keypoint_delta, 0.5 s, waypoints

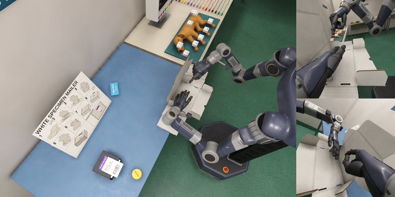R 315 994 700, -25 96 -12, -84 -28 -47, 0, tips 33 78 95, 28 107 122, 5 40 64, -10 38 58, -22 37 55. L 256 1091 536, 52 84 15, -16 27 -95, 30, tips 55 -104 74, 27 -143 97, 4 -154 102, -18 -145 97, -40 -122 86. Base. Camera 1923, 0 88 48, 100 0 0

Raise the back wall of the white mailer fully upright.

R466492463421470491423458502t500500500i500502499m500500500r500501500l500500500 L498516500515490498512494490t500500500i500500500r500500500l500500499 B500500500
